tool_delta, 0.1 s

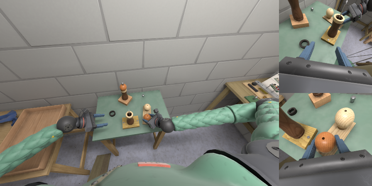R 60 742 376, -54 62 57, 72 0 69, 56. L -239 647 311, 72 57 39, 48 0 -88, 65. Head -9 49. Camera 789, 0 76 65, 100 0 0

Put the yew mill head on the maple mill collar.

R517500487501500499490 L500500500
